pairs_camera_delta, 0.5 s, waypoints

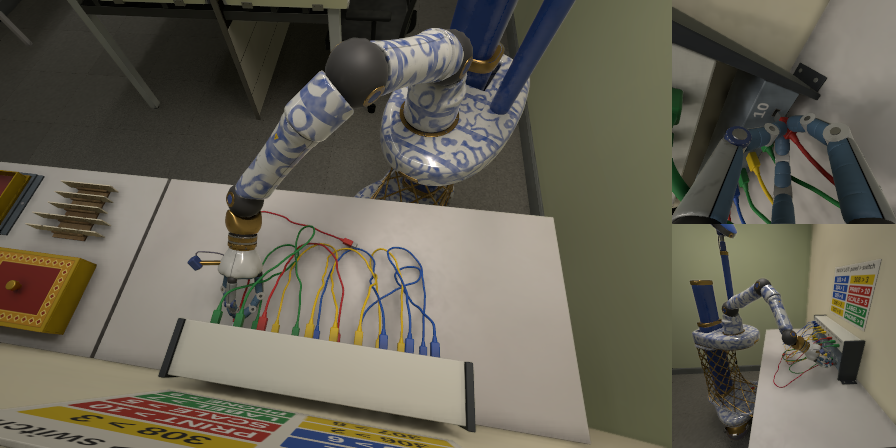R -217 195 678, -12 98 17, 12 -16 98, 5, tips 0 -5 144, 13 5 145, -12 5 145. Base. Camera 1566, -5 -42 -90

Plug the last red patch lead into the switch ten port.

position x=-2 y=+9 z=-4 rotation rx=-0.1 ry=-0.1 rz=+0.2 grip=-5 thumb thumb_x=+0 thumb_y=+9 thumb_z=-5 index index_x=-17 index_y=-8 index_z=-10 middle middle_x=+18 middle_y=-9 middle_z=-11 | base forward=+0 left=+0 turn_left=+0.0
